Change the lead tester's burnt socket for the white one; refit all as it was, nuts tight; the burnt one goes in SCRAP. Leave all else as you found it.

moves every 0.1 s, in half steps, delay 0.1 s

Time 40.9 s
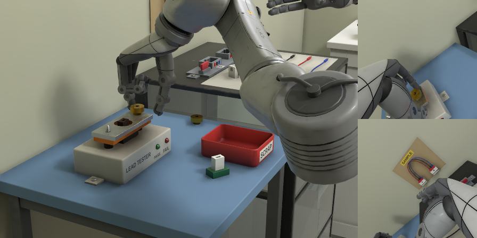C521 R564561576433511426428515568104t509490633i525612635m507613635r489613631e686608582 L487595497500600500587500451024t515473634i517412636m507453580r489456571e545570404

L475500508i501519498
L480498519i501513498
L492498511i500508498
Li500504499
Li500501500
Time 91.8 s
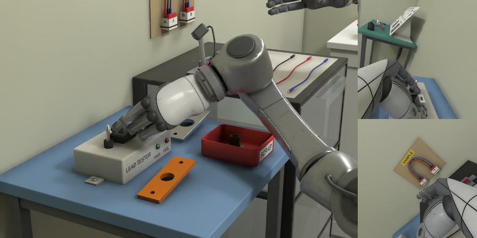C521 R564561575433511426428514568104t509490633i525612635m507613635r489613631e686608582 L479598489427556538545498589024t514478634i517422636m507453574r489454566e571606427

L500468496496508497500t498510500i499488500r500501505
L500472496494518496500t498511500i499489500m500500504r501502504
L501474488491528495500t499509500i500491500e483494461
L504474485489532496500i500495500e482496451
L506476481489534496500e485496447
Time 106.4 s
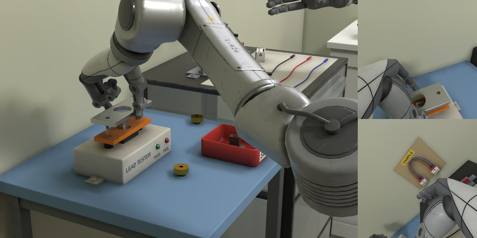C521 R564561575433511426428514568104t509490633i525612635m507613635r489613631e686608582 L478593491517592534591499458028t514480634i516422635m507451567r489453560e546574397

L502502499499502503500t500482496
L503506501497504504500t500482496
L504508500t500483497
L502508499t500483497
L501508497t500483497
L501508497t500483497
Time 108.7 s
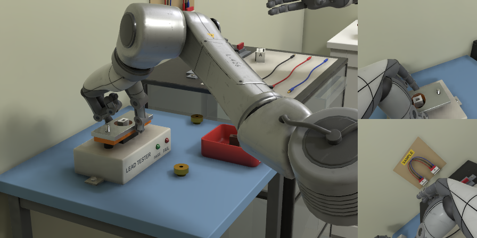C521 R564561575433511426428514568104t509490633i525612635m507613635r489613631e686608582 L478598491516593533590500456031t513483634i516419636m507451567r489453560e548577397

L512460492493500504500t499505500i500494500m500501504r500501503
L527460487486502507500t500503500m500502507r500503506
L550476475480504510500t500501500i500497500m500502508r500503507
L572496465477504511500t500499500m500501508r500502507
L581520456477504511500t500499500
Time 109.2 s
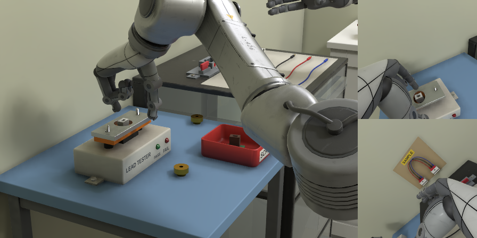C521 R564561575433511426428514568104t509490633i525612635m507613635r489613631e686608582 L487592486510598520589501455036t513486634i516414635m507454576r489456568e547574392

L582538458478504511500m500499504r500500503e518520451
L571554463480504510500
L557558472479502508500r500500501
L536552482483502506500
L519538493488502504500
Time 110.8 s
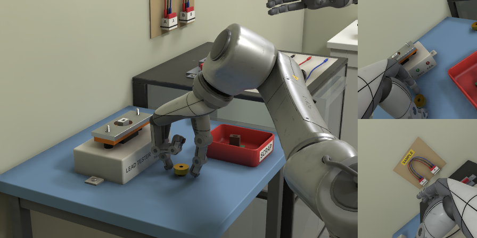C521 R564561575433511426428514568104t509490633i525612635m507613635r489613631e686608582 L503614477500600500588500452017t515473634i516429636m507453580r489456571e554585383

Lt500499500
Lt500496498i501507497m500500499r500500499
Lt500491497i502514496m500500496r500500497
Lt501486496i502515495
Lt501486496i502512496m500500497r500500497
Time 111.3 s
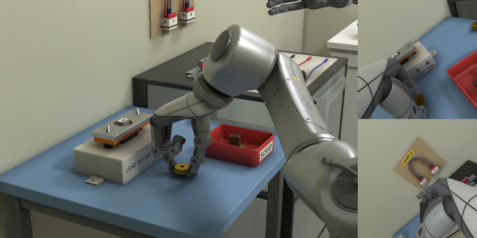C521 R564561575433511426428514568104t509490633i525612635m507613635r489613631e686608582 L503614477500600500588500452012t515471634i517434635m507452578r489456569e554585383

Lt501484496i502513496m500500497r500500497
Lt501485496m500500497r500500497
Lt501485496m500500497r500500497
Lt501485496m500500497r500499497
Lt501486497m500500497r500499497
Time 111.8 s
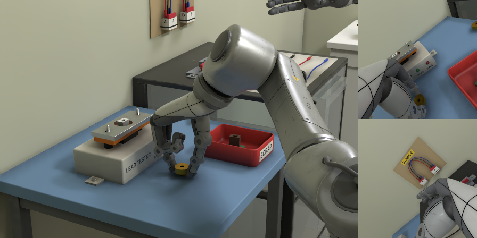C521 R564561575433511426428514568104t509490633i525612635m507613635r489613631e686608582 L503614477500600500588500452011t515470634i517434635m507452573r489456564e554585383

L502492499t501486497m500500497r500499497
L500484500t501486496m500500497r500499498
L496470502500492500500t501485496m500500497
L493458508500482500500t501485496m500499497r500498499
L482442522500474500500t501486496
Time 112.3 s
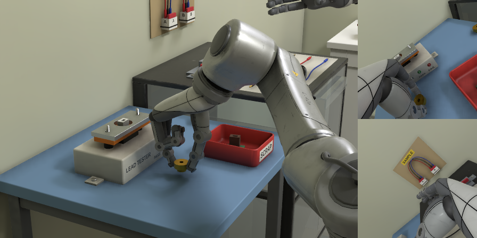C521 R564561575433511426428514568104t509490633i525612635m507613635r489613631e686608582 L502609478500600500590500457011t515470634i517434635m507452568r489454561e552583385

L468432538498470501500t501486496
L458430550498468501500t501486496
L452436557501466502500t501486496e472450596
L451444560501466502500t501486496
L450454558501466502500t501486496
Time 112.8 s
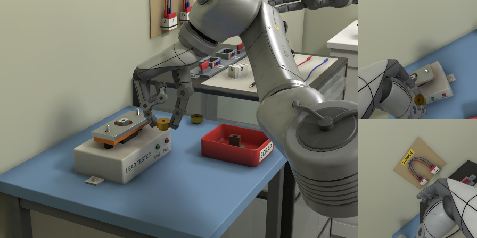C521 R564561575433511426428514568104t509490633i525612635m507613635r489613631e686608582 L491593491500600500599500485011t515470634i517434635m507451567r489453560e545572408

L456472551499468503500t501486496
L466488539499470503500t501486496
L480502523501474502500t501486496
L491508509501480502500t501486496
L497510499t501486496
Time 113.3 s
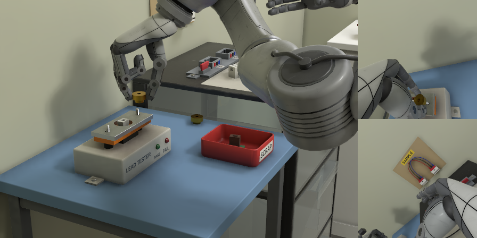C521 R564561575433511426428514568104t509490633i525612635m507613635r489613631e686608582 L483590501500600500600500510011t515470634i517434635m507451567r489453560e546566425

L499508498t501486496
Lt501486496
Lt501486497
Lt501486497
Lt501486496
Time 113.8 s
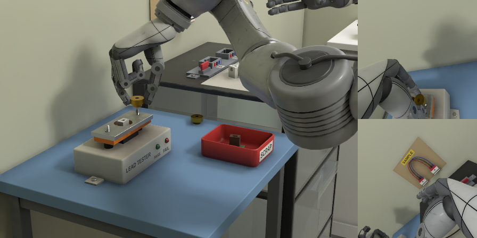C521 R564561575433511426428514568104t509490633i525612635m507613635r489613631e686608582 L483592501500600500599500511011t515470634i517434635m507451567r489453560e546567426

Lt501486496
Lt501486496
Lt501486496
L502498495t501486496
Lt501486496
Lt501486496
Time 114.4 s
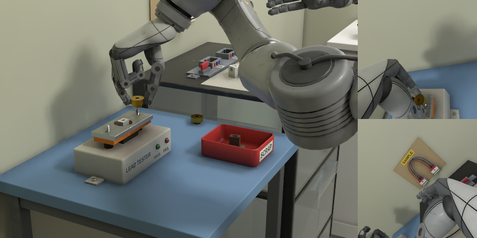C521 R564561575433511426428514568104t509490633i525612635m507613635r489613631e686608582 L483592501500600500599500511011t515470634i517434635m507451567r489453560e546567425

Lt501486496
Lt501486496
L502500499t501486496
L504506498t501486496
L503512496t500486496
L501514497t500486496
L501512497500518500500t500486497
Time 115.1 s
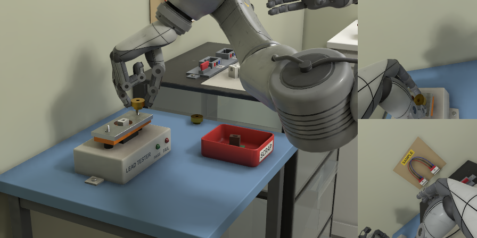C521 R564561575433511426428514568104t509490633i525612635m507613635r489613631e686608582 L483593501499600500599501511011t515470634i517434635m507451567r489453560e546568425

L501510497500550500500t500486497
L502508495499574498500t500487497e489500432
L503498496502584499500t500487496
L503498496502568499500t500487496
L502498495502536499500t500487496
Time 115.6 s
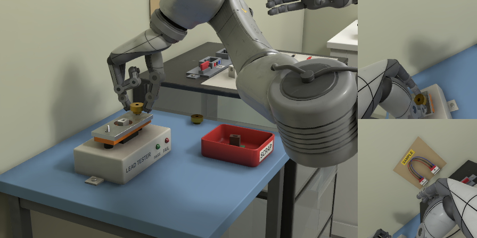C521 R564561575433511426428514568104t509490633i525612635m507613635r489613631e686608582 L483595501499600500590500456011t515469634i517433636m507451567r489453560e544568412

Lt500487497
Lt500487497
Lt500487497
Lt500494499i501508498
L503496496t500500499i500501500
Lt500501500i500499500
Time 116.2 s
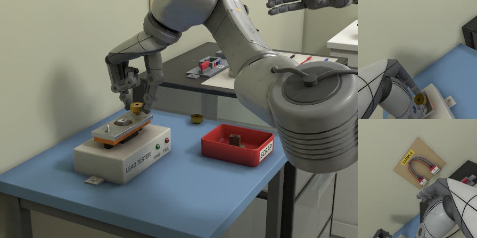C521 R564561575433511426428514568104t509490633i525612635m507613635r489613631e686608582 L483594501500600500588500452012t515469634i516432636m507451567r489453560e544567411

L501498497
L498498492t500501500i500500499
L497498486t500501500i500500499
L506496477t499505500i499495500m500500501
L527496473i500493500m500500502r500502505
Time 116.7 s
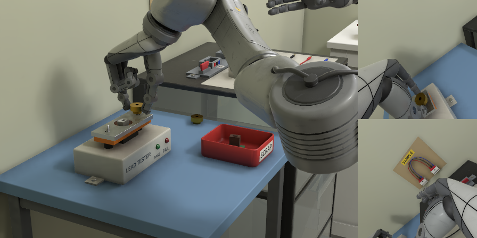C521 R564561575433511426428514568104t509490633i525612635m507613635r489613631e686608582 L483594499500600500588500452015t515471634i516430635m507451567r489453560e544568409

L535498485t500502500i500494500m500502507r500503507
L528500506m500501506r500503507
L525500523i501507499m500500506r500501506
L531498527i503512499m500500506
L520498523i503517498m500501506r500500503
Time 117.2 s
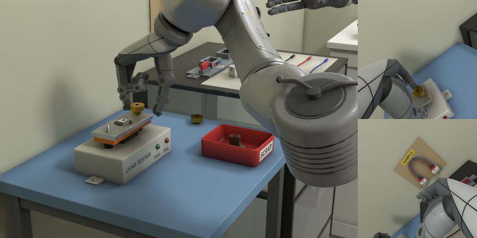C521 R564561575433511426428514568104t509490633i525612635m507613635r489613631e686608582 L489594499499600500588501453026t515474634i514411636m507452575r489456569e545570408

L489498519i503520498
L461498517i502516497
L448498517i501508499
L456498506i499499501
L474498488i498494502
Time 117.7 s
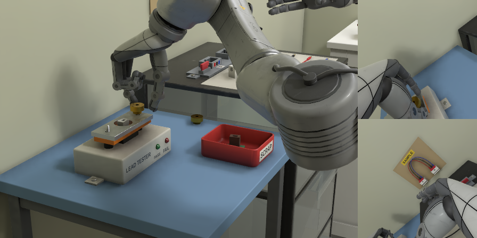C521 R564561575433511426428514568104t509490633i525612635m507613635r489613631e686608582 L483594505500600500588500452016t514475634i518433634m507453580r489457571e544566416

L480498472t501496500i499494501
L469498468t501492500i499496501e496490488
L480498472t502489499e496490487
L514498480t502487499
L544498481t502489499
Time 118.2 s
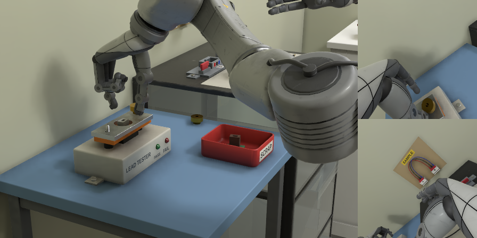C521 R564561575433511426428514568104t509490633i525612635m507613635r489613631e686608582 L478594499500600500588500452021t514476635i516425636m507453580r489457571e544566410

L556498479t501494499
L546498489t500502500
L529500508t499505500
L525500523i502509499
L534498528i503513498
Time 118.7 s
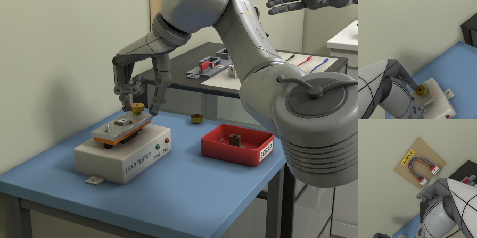C521 R564561575433511426428514568104t509490633i525612635m507613635r489613631e686608582 L488594498499600500588501453024t515473634i514413636m507453580r489457571e545569407

L523498524i503518498
L491498518i503521497
L461498515i501516497
L447498515
L454500507i500501500
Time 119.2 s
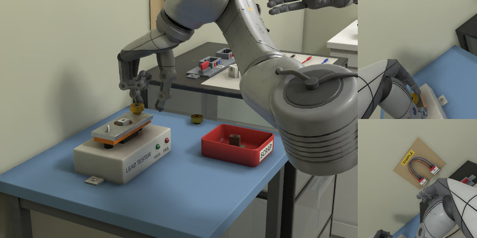C521 R565560575433511426428514568104t509490633i525612635m507613635r489613631e686608582 L485594503500600500588500452014t515473634i518433633m507453580r489457571e544567414

L472498489i499494502
L478498473i499492502
L472500469t502492499i499493501
L482500473t502489499
L514498480t502487499
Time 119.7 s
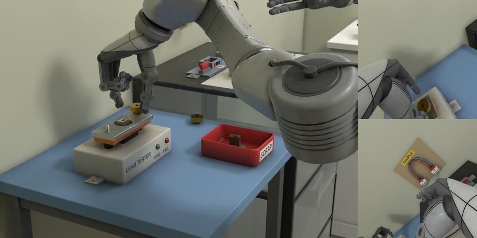C521 R564560575433511426428514568104t509490633i525612635m507613635r489613631e686608582 L478594500500600500588500452025t513481635i517426635m507453580r489457571e544566412

L544498481t502489499e501510466
L555496480
L546496489t500501500
L529500508t499505501
L525500523i501510500
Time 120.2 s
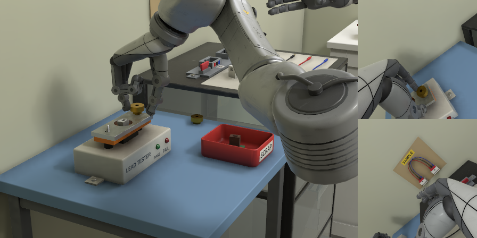C521 R564561575433511426428514568104t509490633i525612635m507613635r489613631e686608582 L487594496499600500588501453019t515469634i515415636m507453580r489457571e544569406

L533498526i502514499
L522498523i503518499
L489498519i503522498
L461498515i502518497
L448498517i501510498
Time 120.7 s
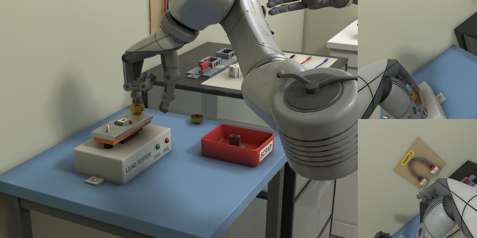C521 R565560575433511426428514568104t509490633i525612635m507613635r489613631e686608582 L487594503500600500588500452015t515473635i517432635m507453580r489457571e544568412

L454500507i500502499
L474498488i499493501
L480498472t501495499i499491502
L469500468t502492499i499492502
L480500474t502489498
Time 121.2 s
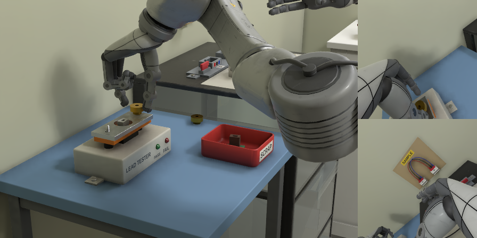C521 R565560575433511426428514568104t509490633i525612635m507613635r489613631e686608582 L479594501500600500588500452025t513481635i517427636m507453580r489457571e544566413

L514498480t502488498
L532498484t502489498
L524496490
Lt500501501
Lt499504501
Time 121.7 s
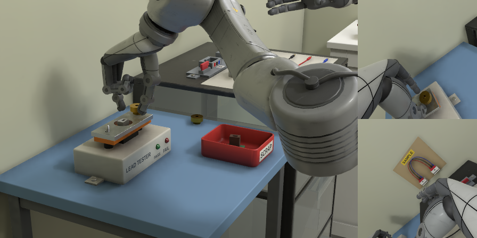C521 R565560575433511426428514568104t509490633i525612635m507613635r489613631e686608582 L482594498500600500588501452013t516468633i517426636m507453580r489457571e544568409

Lt499505501
hold
L505498496
L522498489
L539500485e502510477
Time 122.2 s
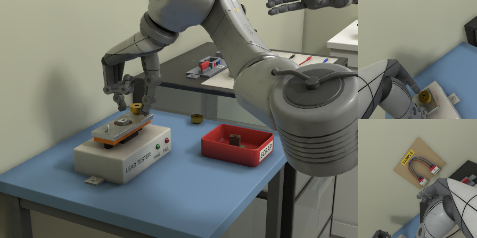C521 R564561575433511426428514568104t509490633i525612635m507613635r489613631e686608582 L483594498500600500588500452018t515473634i517426636m507453580r489457571e544568408

L535500498
L524500517i501506499
L528500526i502512498
L533500526i503516498
L508500521i503520497
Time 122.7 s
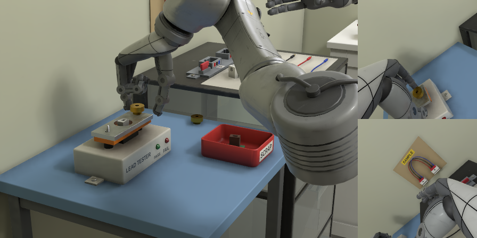C521 R564561575433511426428514568104t509490633i525612635m507613635r489613631e686608582 L489594500499600500588501453025t515474634i515412636m507453580r489457571e545570408

L472498516i502520497
L452498515i501511498
L449500514
L466498499i499495501
L480496478i498492502
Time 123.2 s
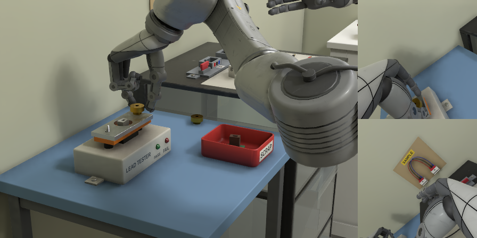C521 R564561575433511426428514568104t509490633i525612635m507613635r489613631e686608582 L482595505501600500588499452020t514479635i518434634m507453580r489457571e544566415

L475498468t501493500i498492502
L470500470t501490499
L496500478t502488498i500498500
L531498481t502488498
L552496479t502491499e502514463
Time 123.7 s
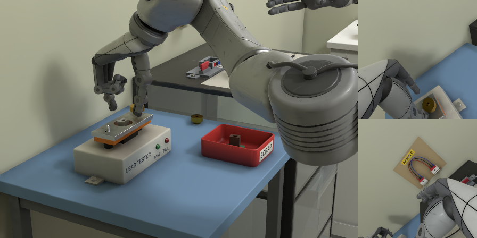C521 R564561575433511426428514568104t509490633i525612635m507613635r489613631e686608582 L480595498500600500588500452016t515472634i516426635m507453580r489457571e544567410

L553494481t501497500
L538498497t500503501
L524500517t499505501
L528500526i502512499
L533500526i503515499
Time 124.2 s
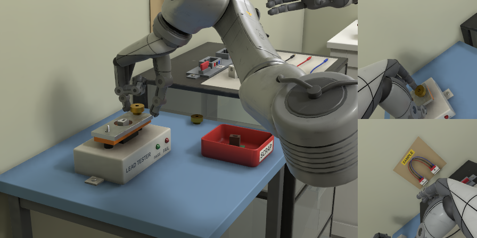C521 R564561575433511426428514568104t509490633i525612635m507613635r489613631e686608582 L488594499499600500588501453024t515472634i514412636m507453580r489457571e544569407

L508498521i503520498
L474498515i502520498
L452498515i501512498
L448500512i500504499
L463498498i499496501
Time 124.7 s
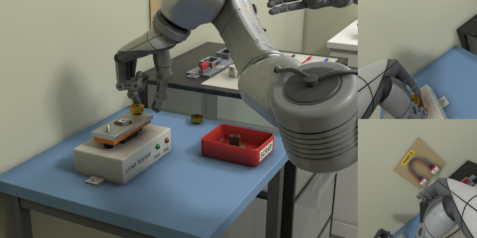C521 R564561575433511426428514568104t509490633i525612635m507613635r489613631e686608582 L483595504500600500588500452015t514475635i518435634m507453580r489457571e544567415

L479498479i498492501
L475498468t501493499i499492501
L472498469t502490499
L497500477t502488498
L531498481t502488498
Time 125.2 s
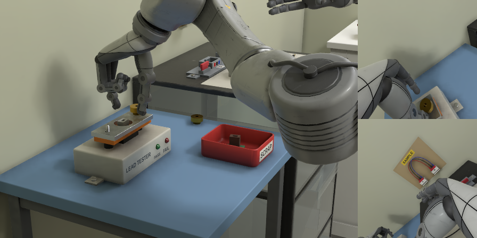C521 R564561575433511426428514568104t509490633i525612635m507613635r489613631e686608582 L478595499500600500588500452023t514478635i516426635m507453580r489457571e544566412

L552498479t502492498e502514463
L554496482t501498500
L538498497t500503501
L525500519t499505501
L528500529i502512499
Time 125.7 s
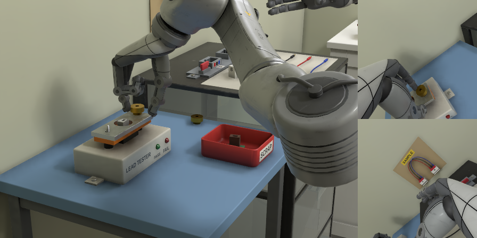C521 R564561575433511426428514568104t509490633i525612635m507613635r489613631e686608582 L487594497499600500588501453020t515470634i514415636m507453580r489457571e544569406

L533498526i503515499
L508498521i503519498
L474498515i502520497
L452498515i501512498
L449498514
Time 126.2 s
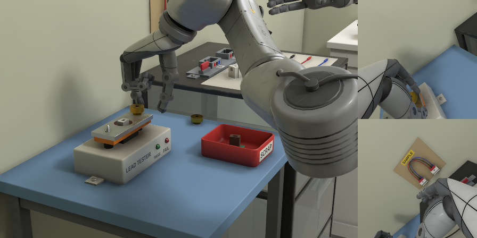C521 R565560575433511426428514568104t509490633i525612635m507613635r489613631e686608582 L487594503500600500588500452015t515473634i517432634m507453580r489457571e544567413

L466498499i499495501
L480498478i498492502
L475498468t501493500i499492502
L470498470t502490499
L497500477t502488499i500498500
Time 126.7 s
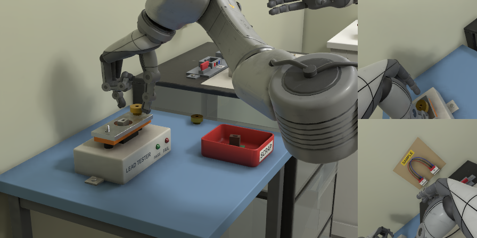C521 R565560575433511426428514568104t509490633i525612635m507613635r489613631e686608582 L478594500500600500588500452025t513481635i517426636m507453580r489457571e544566413

L529498481t502488498
L531498487t502491499
Lt501498500
L503498496t500503501
Lt499505501
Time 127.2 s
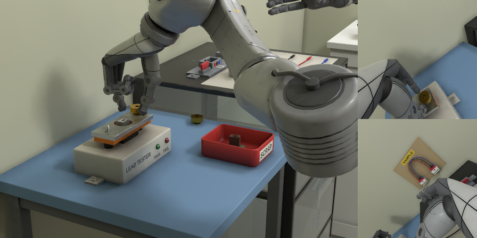C521 R565560575433511426428514568104t509490633i525612635m507613635r489613631e686608582 L482594498500600500588500452013t515469634i516426636m507453580r489457571e544568409

L505498496
L523500489e500502487
L539502485
L535500498
L524500517
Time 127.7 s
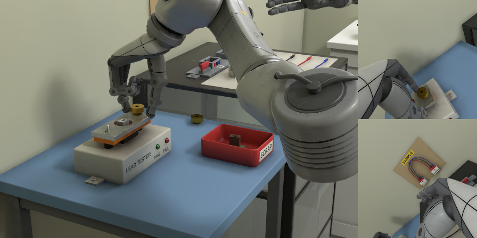C521 R564561575433511426428514568104t509490633i525612635m507613635r489613631e686608582 L486595496499600500588501452022t515473635i515417636m507453580r489457571e544569405

L527500527i502512499
L533500526i503516498
L508500521i503520498
L474500515i502520497
L452498515i501512498
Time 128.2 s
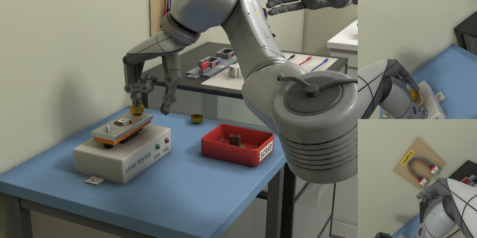C521 R565560575433511426428514568104t509490633i525612635m507613635r489613631e686608582 L488595503500600500588500452016t515474635i517430635m507453580r489457571e545569411

L449498514
L464498500i499496501
L479498479i499492501
L475498468t501493499i499492502
L472500469t502490498i499495501
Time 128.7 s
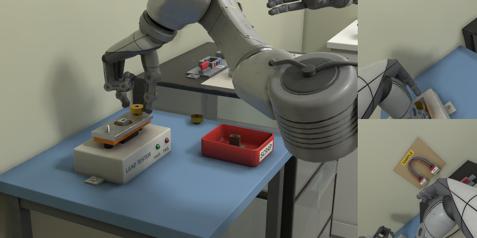C521 R565560575433511426428514568104t509490633i525612635m507613635r489613631e686608582 L480595502500600500588500452025t513482635i517428635m507453580r489457571e544566413

L497500477t502488498
L531498481t502488498e501510470
L550496480t502491499e502512463
L553496481t500499500
L538498497t499503501
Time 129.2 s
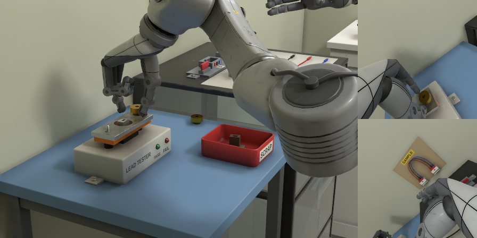C521 R564561575433511426428514568104t509490633i525612635m507613635r489613631e686608582 L486595496499600500588501452016t516468633i515420636m507453580r489457571e544569405

L524500517t499505501
L527500527i502512499
L533500526i503516498
L508498521i504520498
L474498515i503520497
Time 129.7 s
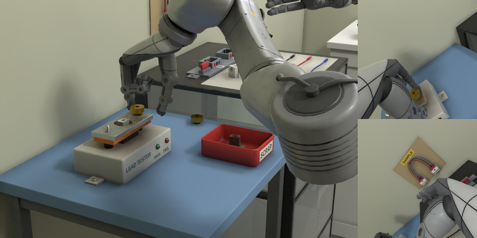C521 R564561575433511426428514568104t509490633i525612635m507613635r489613631e686608582 L491595501500600500588501452021t515473634i516419636m507453580r489457571e545569409

L452498515i501512498
L449500514i500505499
L464498500i499495501
L479496479i498491502
L475498468t501493499
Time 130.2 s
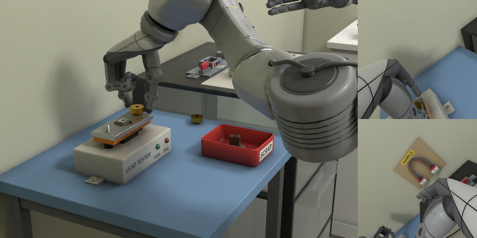C521 R565561575433511426428514568104t509490633i525612635m507613635r489613631e686608582 L482595504501600500588500452022t513480635i517432634m507453580r489457571e544566414

L472500469t502490499
L497500477t502488499i500498500
L531498481t502488498
L550496480t502491499
L553496481t500499500e502512468
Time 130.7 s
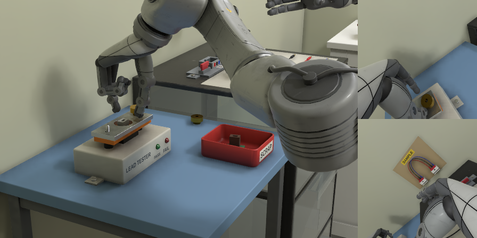C521 R564561575433511426428514568104t509490633i525612635m507613635r489613631e686608582 L483595497500600500588501452014t515469633i516425635m507453580r489457571e544568408

L537498498t500503501
L524500517t499505500i501506499
L528500526i502512499
L533500526t500502500i503516499
L508498521i503520498
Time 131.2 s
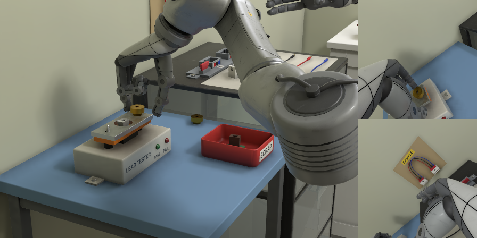C521 R564561575433511426428514568104t509490633i525612635m507613635r489613631e686608582 L490595501499600500588501452024t515473634i515414636m507453580r489457571e545570408

L474498515i502520497
L452498515i501511497
L449500514i500504499
L463498498i499497501
L480496478i498492502
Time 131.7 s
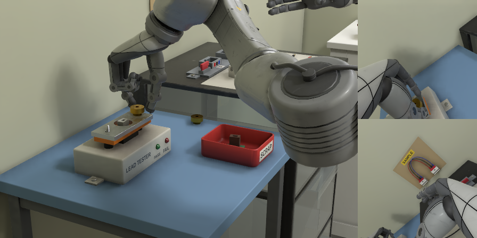C521 R564561575433511426428514568104t509490633i525612635m507613635r489613631e686608582 L482595505501600500588499452020t514480635i517434634m507453580r489457571e544566415

L475498468t501493500i499492502
L470498470t502490499
L495500476t502488499
L531498481t502487498
L552498479t502491499
